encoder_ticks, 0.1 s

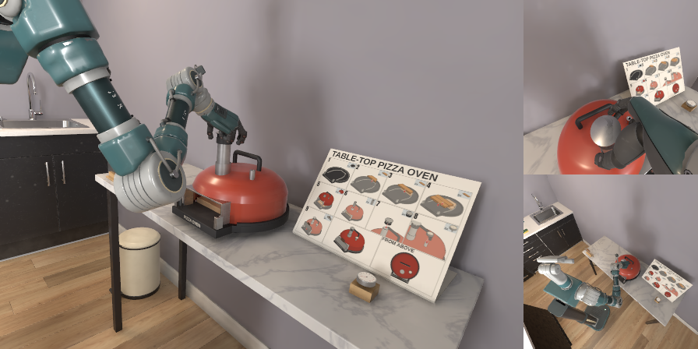R joints 14 24 -12 122 -3 -89 95, 562 -217 1138, 56 31 -77, 43 -90 -5, 72, tips 15 3 125, 24 90 126, 6 90 125, -10 40 66, -22 39 58. Torso joints 906. Base. Camera -251 -688 1284, 89 37 -26, 40 -91 9
2207,2325,1909,3431,2011,1030,3127,72,15,3,125,24,90,126,6,90,125,-10,40,66,-22,39,58,906,0,0,2048

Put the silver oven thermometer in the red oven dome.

2205,2331,1918,3447,2020,1018,3122,72,15,3,125,24,90,126,6,90,126,-10,40,66,-22,39,60,906,0,0,2048
